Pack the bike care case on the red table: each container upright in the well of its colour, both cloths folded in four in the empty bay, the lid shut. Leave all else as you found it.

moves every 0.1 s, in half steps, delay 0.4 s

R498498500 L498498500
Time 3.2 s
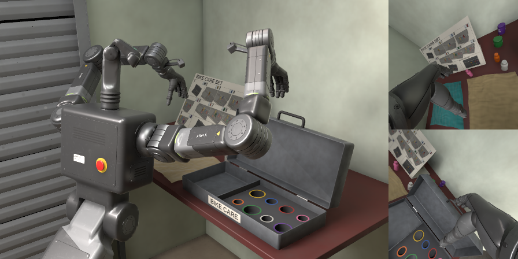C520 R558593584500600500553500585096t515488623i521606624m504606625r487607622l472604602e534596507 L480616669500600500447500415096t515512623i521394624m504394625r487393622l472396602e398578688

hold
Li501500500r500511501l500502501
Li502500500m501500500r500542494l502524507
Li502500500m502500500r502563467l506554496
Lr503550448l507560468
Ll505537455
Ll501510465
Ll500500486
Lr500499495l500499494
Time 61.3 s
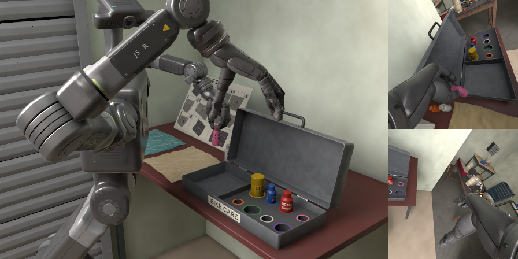C520 R525560446500600500600500503096t515488623i521606624m504606625r487607622l472604602e442558423 L519632629492598483408499539011t516466625i524442625m506439625r490457556l478458551e437575692

L558498404504488498500t500488497
L560498406504486498500
L560498408504484498500t501487496
L558500408504486498500t501486495i498505498m500508496
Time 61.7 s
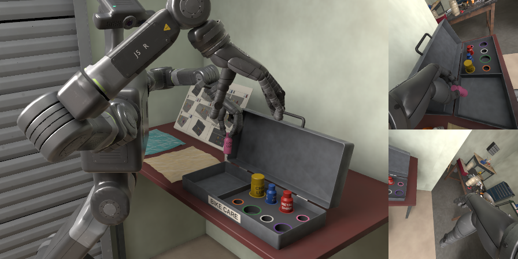C520 R525560446500600500600500503096t515488623i521606624m504606625r487607622l472604602e442558423 L529632609491598482409499541011t516466625i524442625m506439625r490457556l478458551e465599690

L558500408504486496500t501484495i498506498m500509496
L560500410504486496500t501485495
L560500412504484498500
L560500412504484498500
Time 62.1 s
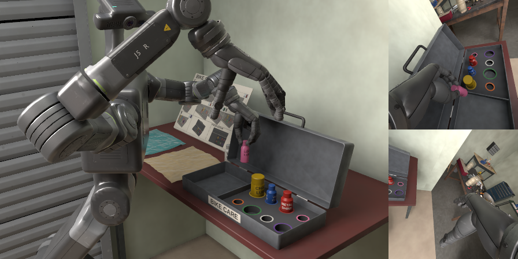C520 R525560446500600500600500503096t515488623i521606624m504606625r487607622l472604602e442558423 L543632586494599485405499530011t516466625i524442625m506439625r490457556l478458551e493612673

L560502412504484498500e556486396
L560504412504482498500e548480394
L562506414504482498500
L562508414504484498500
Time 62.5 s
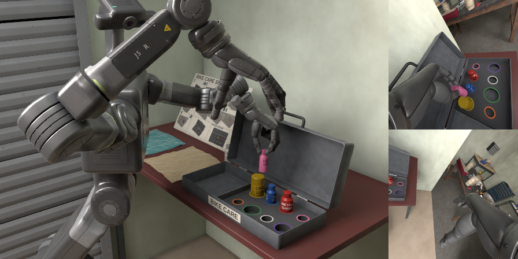C520 R525561445500600500600500503096t515488623i521606624m504606625r487607622l472604602e442558423 L555632569497599487402499521011t516466625i523442625m506439625r490457556l478458551e512614652

L560524422502486498500
L556548436500490498500
L546568460498494500500
L528574484498496500500
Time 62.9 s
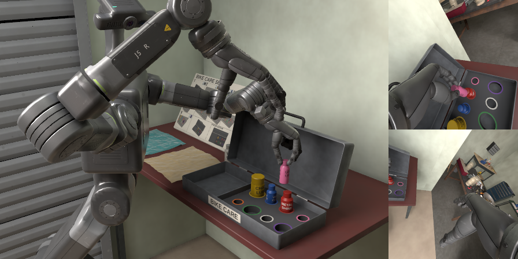C520 R526561445500600500600500503096t515488623i521606624m504606625r487607622l472604602e442558423 L570633548499600491400499506011t516466625i523442625m506439625r490457556l478458551e522611629

L512564500
L502548506e494518502
L500530506
L500516504
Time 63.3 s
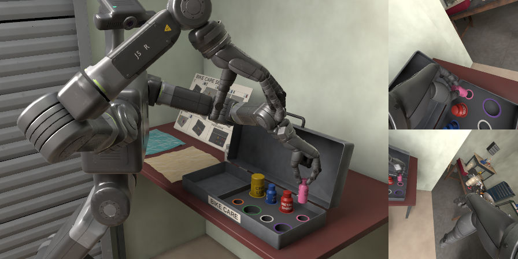C520 R526561445500600500600500503096t515488623i521606624m504606625r487607622l472604602e442557423 L580642536499600492400499500011t516466625i523442625m506439625r490457556l478458551e524611612

hold
hold
hold
hold
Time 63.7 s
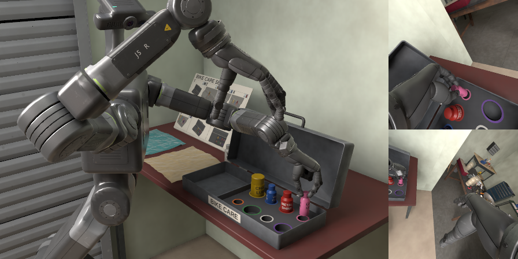C520 R526561446500600500600500503096t515488623i521606624m504606625r487607622l472604602e442557423 L582653536500600492400500499011t516466625i523442625m506439625r490457556l478458551e523616611

hold
L498498502
L496498504
hold
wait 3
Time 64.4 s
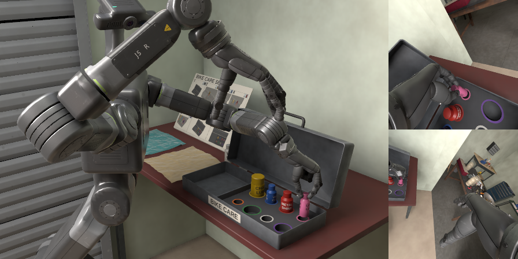C520 R526561446500600500600500503096t515488623i521606624m504606625r487607622l472604602e442557423 L581654536500600492400500499011t516466625i523442625m506439625r490457556l478458551e522616611

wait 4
L498504500502500498500
L496512496504500498500
L496514496504500500500
L498512500
L500514504
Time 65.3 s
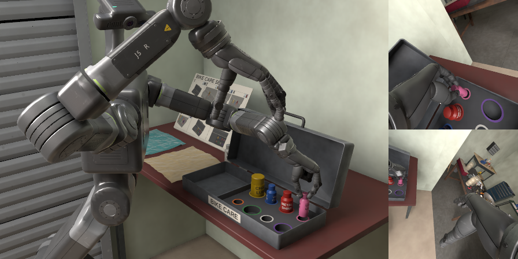C520 R526561445500600500600500503096t515488623i521606624m504606625r487607622l472604602e442557423 L581654536500600492400500499011t516466625i523442625m506439625r490457556l478458551e522617612

L498518504
L498518502
L500516502
L500512500
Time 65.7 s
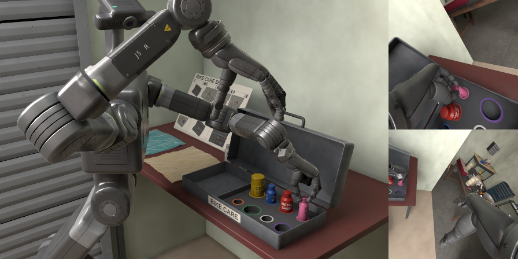C520 R526561445500600500600500503096t515488623i521606624m504606625r487607622l472604602e442557423 L581657535500600494400500499011t516466625i523442625m506439625r490457556l478458551e522617610

L498508502
L498502502
L500500502
hold
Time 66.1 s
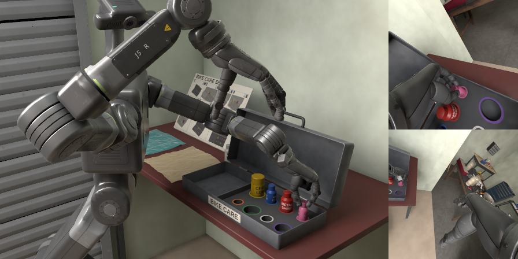C520 R526561446500600500600500503096t515488623i521606624m504606625r487607622l472604602e442557423 L581661535500600494400500499011t516466625i523442625m506439625r490457556l478458551e521619610

hold
Lt500489497i499505499m500507497
Lt500496499i500502500m500503499
Lt500501500i500499500m500499500
Lt500501500i500498500
Lt500501500i500498500m500498500
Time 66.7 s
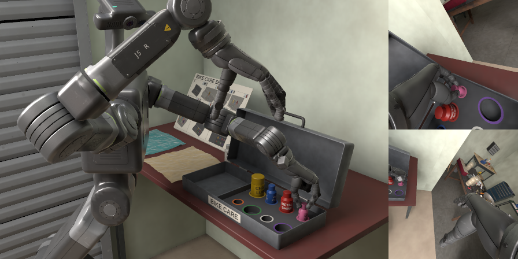C520 R526561446500600500600500503096t515488623i521606624m504606625r487607622l472604602e442557423 L581662535500600494400500499011t516466625i523442625m506439625r490457556l478458551e521620610

Lt500502500i500497500m500498500
Lt500506500i500494500m500494500r500501502l500501501
Lt500511500i500489500m500490500r500503503
Lt500509499m500492500r500502506l501502505
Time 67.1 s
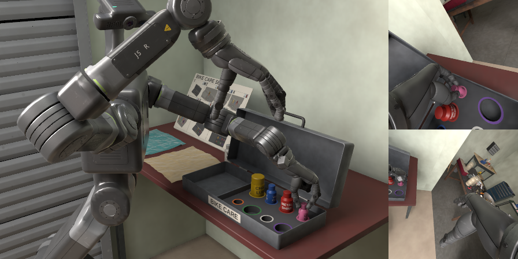C520 R526561445500600500600500503096t515488623i521606624m504606625r487607622l472604602e442557423 L581662535500600494400500499014t515468625i524440625m506437626r490457556l478458551e521620610

Lm500497500r500501504l501501503
Lr500500503l501501506
Lr500499504
Ll500501504
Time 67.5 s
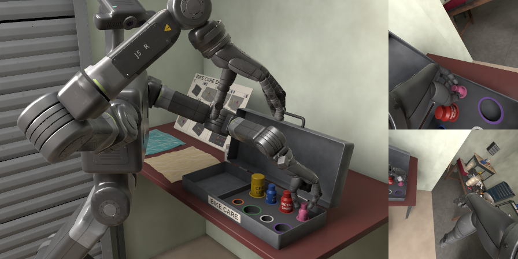C520 R526561445500600500600500503096t515488623i521606624m504606625r487607622l472604602e442557423 L581662535500600494400500499027t515474625i524434626m506431626r490459557l478459552e521620610

Lr500500502
Lr500500502
hold
Lr500500501
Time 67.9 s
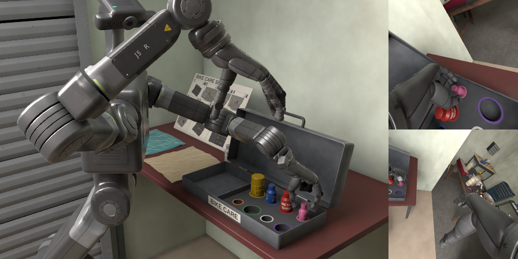C520 R526561445500600500600500503096t515488623i521606624m504606625r487607622l472604602e442557423 L581662535500600494400500499036t515479624i524428626m506428626r490460562l479461557e521620610

L498494502
L498476502
L496452504498500500500
L486430516496502500500
L472422534496506500500e510474546
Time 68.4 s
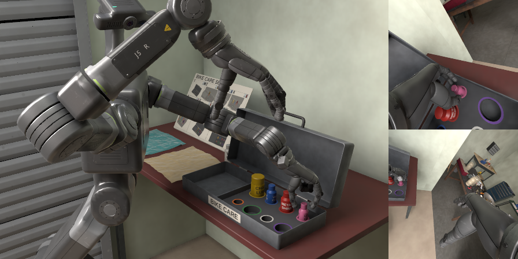C520 R526561445500600500600500503096t515488623i521606624m504606625r487607622l472604602e442557423 L581662535500600494400500499036t515479624i524428626m506428626r490460566l478461560e521620610

L456436558496510500500e502484574
L442458578496512500500e488498594
L436476588498514500500
L434482590498516502500
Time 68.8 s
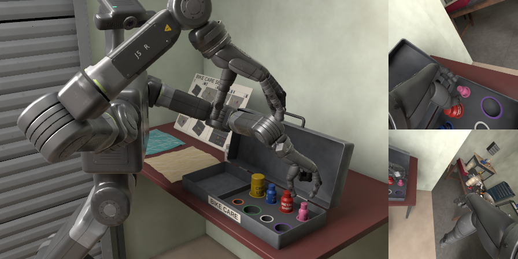C520 R526561445500600500600500503096t515488623i521606624m504606625r487607622l472604602e442557423 L579651537500600492400500500036t515479624i524428626m506428626r490460566l478461560e522617612

L434488590498516502500
L434488590498516502500
L434490590498516502500
L434492590498516502500e436488604
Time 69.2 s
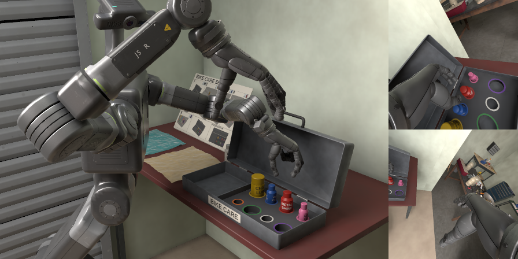C520 R526560446500600500600500503096t515488623i521606624m504606625r487607622l472604602e442557423 L567643553501600490400501509036t515479624i524428626m506428626r490460566l478461560e520616631

L434494592496516504500
L436492592496518504500
L436494594496518504500
L438494592496518502500
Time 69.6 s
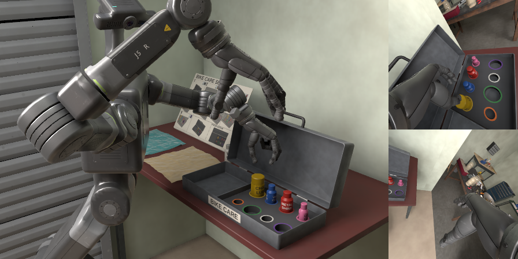C520 R525561445500600500600500503096t515488623i521606624m504606625r487607622l472604602e442558423 L553640572499599488402501520036t515479624i524428626m506428626r490460566l478461560e510617653

L440494592494518502500
L442494592494518504500
L442494594496516504500
L442496596498514502500
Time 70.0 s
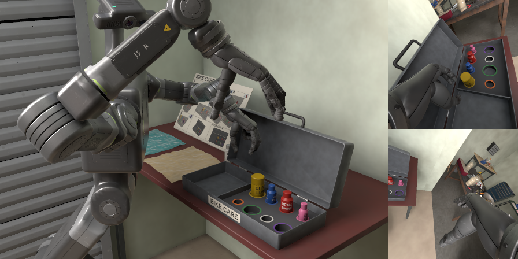C520 R525560446500600500600500503096t515488623i521606624m504606625r487607622l472604602e442558423 L539639591496599486405501533036t515479624i524428626m506428626r490460566l478461560e491612674

L446498596498510502500
L450498598
L464502600502502500500e398408488
L478506604506500498500e418434482
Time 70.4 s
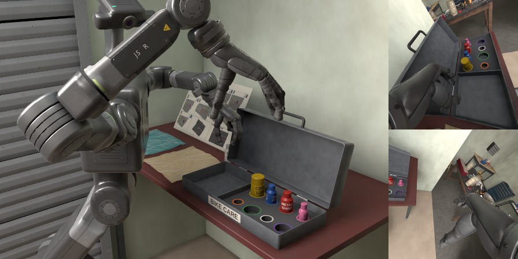C520 R525560446500600500600500503096t515488623i521606624m504606625r487607622l472604602e442558423 L525638610493598484410501544036t515479624i524428626m506428626r490460566l478461560e463598690

L496510606508500496500e442460484
L510512606508500496500
L534516596510498496500
L554522584512498496500
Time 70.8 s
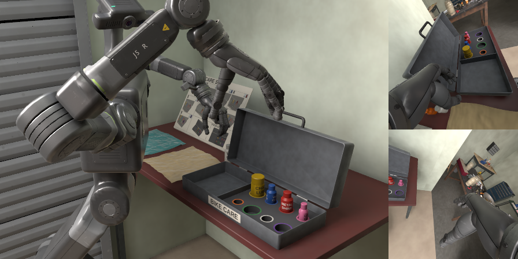C520 R525560446500600500600500503096t515488623i521606624m504606625r487607622l472604602e442558423 L515638631492598484412501547036t515479624i524428626m506428626r490460566l478461560e437575692

L572528570512498496500
L584534560512496494500
L586542550510496494500
L578552544508496496500
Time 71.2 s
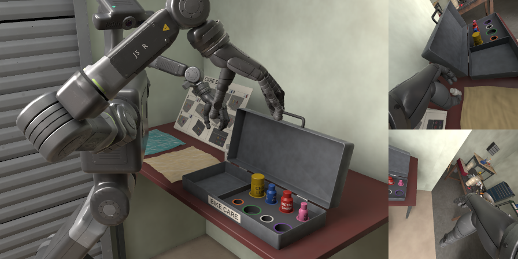C520 R525560446500600500600500503096t515488623i521606624m504606625r487607622l472604602e442558423 L518640651496599490411501546036t515479624i524428626m506428626r490460566l478461560e429571690

L554564528506498498500
L528568514
L510556504
L504538500
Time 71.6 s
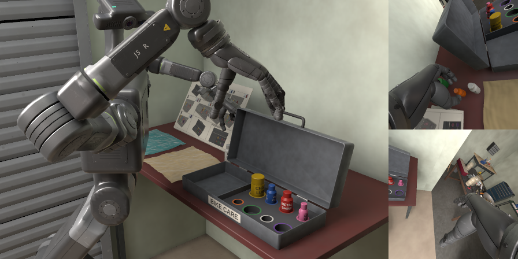C520 R525560446500600500600500503096t515488623i521606624m504606625r487607622l472604602e442558423 L536649666500600497410501544036t515479624i524428626m506428626r490460566l478461560e441580693

L502520498
L502510498
hold
hold
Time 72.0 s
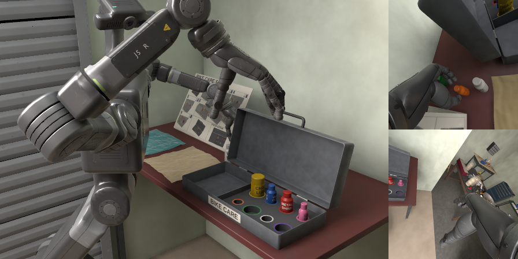C520 R525560446500600500600500503096t515488623i521606624m504606625r487607622l472604602e442558423 L542662669500600499410500543036t515479624i524428626m506428626r490460566l478461560e449588693

hold
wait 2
L504500498
hold
hold
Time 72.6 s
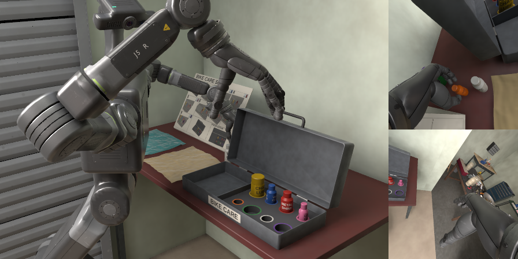C520 R525560446500600500600500503096t515488623i521606624m504606625r487607622l472604602e442558423 L542664669500600500410500543036t515479624i524428626m506428626r490460566l478461560e449589693

hold
Lt500496500i500505500m500505500
hold
Lt500496500i500506500m500506500
Lt500497501i500506500m500506500
Lt500497501i500506500m500506500
Lt500496500i500506500m500506500
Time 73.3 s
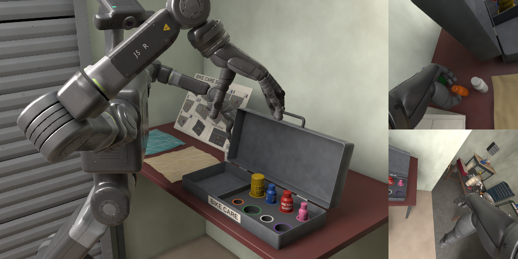C520 R525560446500600500600500503096t515488623i521606624m504606625r487607622l472604602e442558423 L542664668500600500410500543034t515478624i524429626m506429626r490460566l478461560e450590693

Lt500494500i500506500m500506500
Lt499494500i500506500m500506500
Lt499494500i500506500m500506500
Lt500496499i499502499m500502499
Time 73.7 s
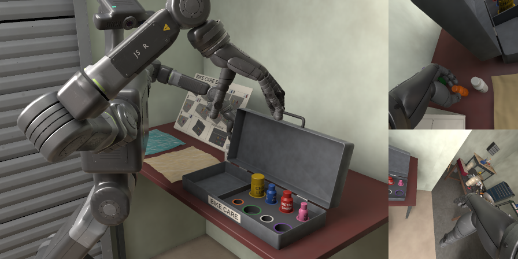C520 R525560446500600500600500503096t515488623i521606624m504606625r487607622l472604602e442558423 L542664668500600500410500543022t515474625i524437626m506437626r490460566l478461560e450590693

Lt501490497i499504498m500504497r500500499l501499499
Lt501484495i498506497m499506496r500500497l501500497
Lt501483494i499507497m499508496l501500497
Lt501485495r500500497l501500497
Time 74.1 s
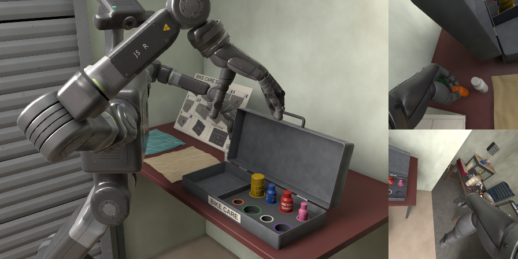C520 R525560446500600500600500503096t515488623i521606624m504606625r487607622l472604602e442558423 L542664668500600500410500543012t515470625i524443626m506442627r490460566l478461560e450590693

Lr500500497l501500497
Lr500500497
Lr500500497l500500498
L500488500
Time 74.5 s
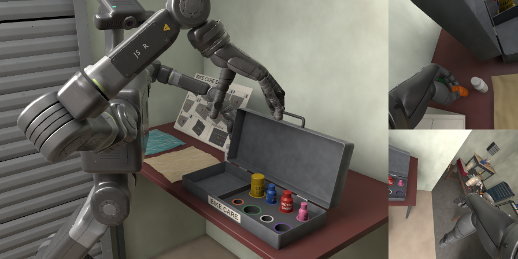C520 R525560446500600500600500503096t515488623i521606624m504606625r487607622l472604602e442558423 L542664668500600500410500543010t515468625i524443626m506442626r490460564l479461557e450590693

L500468500500498500500r500499497l500499498
L498440500
L494416500
L480406496500502502500r499499498l500499499
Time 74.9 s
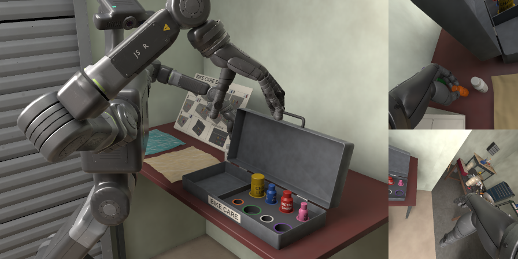C520 R525560446500600500600500503096t515488623i521606624m504606625r487607622l472604602e442558423 L542664668500600500410500543010t515468624i524443625m506442626r490460560l479461554e450590693

L460410494498504502500
L442430480494506504500
L434458458492510504500r500498499l500499499
L440478434492512504500e460472492
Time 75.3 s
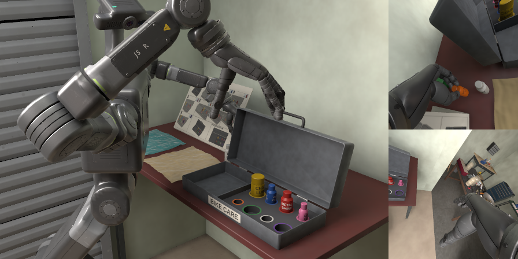C520 R525560446500600500600500503096t515488623i521606624m504606625r487607622l472604602e442558423 L541653668500600500409500542010t515468624i524443625m506442626r490459558l479460552e446586693

L450492418494512504500e476486494
L462498410494512504500e492496498
L468498406496512504500
L474496402496512504500
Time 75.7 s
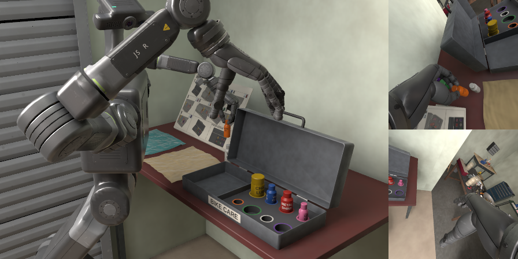C520 R525560446500600500600500503096t515488623i521606624m504606625r487607622l472604602e442558423 L530638664499600497412500547010t515468624i524443625m506442626r490458556l478459551e436576692

L480498402496512504500
L490500402496512502500
L500500400498512500500
L510502400500510500500
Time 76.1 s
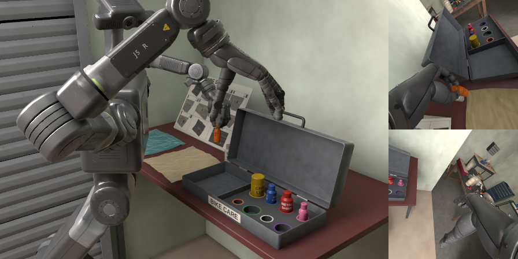C520 R525560446500600500600500503096t515488623i521606624m504606625r487607622l472604602e442558423 L520637645496600494416500554010t515468624i524443625m506442626r490457556l478458551e433574691

L520504400502510498500
L526506400502510498500
L530508402502510498500e626584462
L532508402502508496500
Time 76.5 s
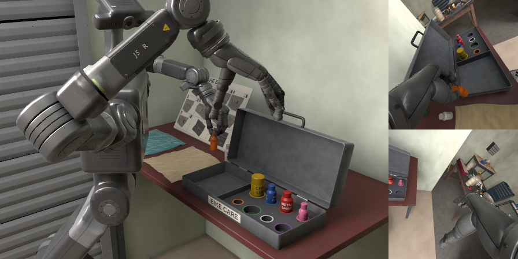C520 R525560446500600500600500503096t515488623i521606624m504606625r487607622l472604602e442558423 L517637626494599492421500561010t515468624i524443625m506442626r490457556l478458551e443582693

L534510404504508496500
L532512402504508496500
L530514404504508496500
L526520404502508494500
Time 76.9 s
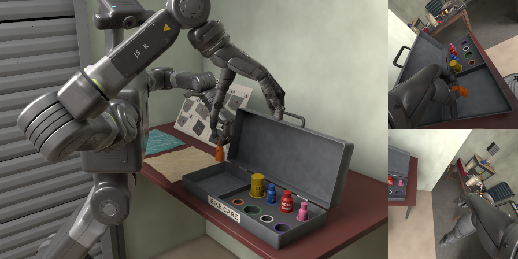C520 R525560446500600500600500503096t515488623i521606624m504606625r487607622l472604602e442558423 L521638604494600494425500567010t515468624i524443625m506442626r490457556l478458551e468601689

L524526406502508494500
L520534420504506496500
L512544444502504496500
L506546468i498508497
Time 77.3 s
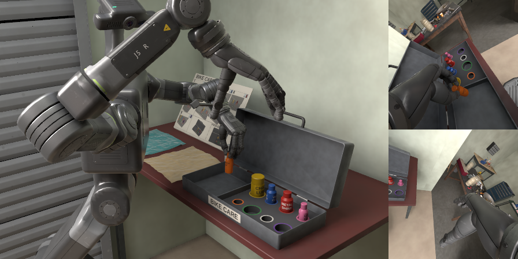C520 R525560446500600500600500503096t515488623i521606624m504606625r487607622l472604602e442558423 L529641581497600498430499571010t515468624i524443625m506442626r490457556l478458551e492614673

L502540488
L502526500
L500514504
L500504502
